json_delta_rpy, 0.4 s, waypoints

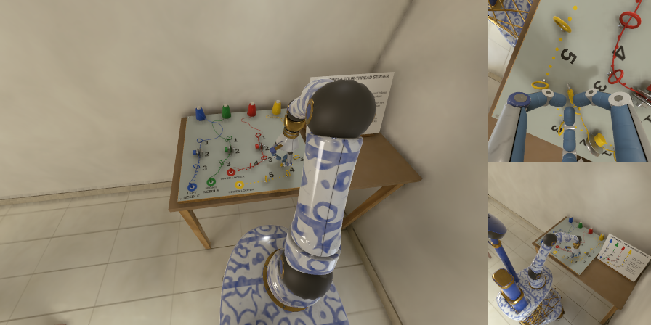R 483 -80 826, -5 5 -100, 100 8 -5, 13, tips 0 -14 132, 13 7 132, -13 7 133. Base. Head -6 51. Camera 15 143 1426, 62 -7 -78, -11 -99 0

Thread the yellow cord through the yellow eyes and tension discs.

{"arm": {"position": {"x": -1.5, "y": 1.9, "z": -2.6}, "rotation": {"roll": -1.7, "pitch": -0.2, "yaw": -25.0}, "thumb": {"thumb_x": 0.0, "thumb_y": -0.6, "thumb_z": 0.1}, "index": {"index_x": 0.2, "index_y": 0.0, "index_z": -0.1}, "middle": {"middle_x": 0.2, "middle_y": 0.0, "middle_z": 0.1}}, "base": {"forward": -0.1, "left": 0.2, "turn_left": 0.0}, "head": {"pan": 0.1, "tilt": 0.0}}
